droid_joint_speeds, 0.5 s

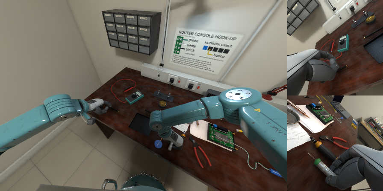R joints 84 13 -118 99 87 -95 -154, 336 -144 768, 0 0 -100, -43 -90 0, 14, tips 16 32 125, 21 62 127, 4 61 126. L joints 30 60 -34 138 37 -80 48, 417 240 903, 0 0 -100, -99 17 0, 0, tips 33 -78 95, 29 -110 121, 5 -40 64. Torso joints 288. Base. Head 3 47. Camera 155 5 1343, 68 4 -73, 6 -100 0

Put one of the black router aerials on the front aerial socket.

[0.00, 0.00, 0.00, 0.00, 0.00, 0.00, 0.00, 0.69, -0.002, -0.017, 0.000, 0.000, 0.017, -0.002, 0.000, 0.015, 0.000, 0.00, 0.00, 0.00, 0.00, 0.00, 0.00, 0.00, 1.00, 0.000, 0.000, 0.000, 0.000, 0.000, 0.000, 0.000, 0.000, 0.000, 0.000, 0.000, 0.000, 0.000, 0.00, 0.00]
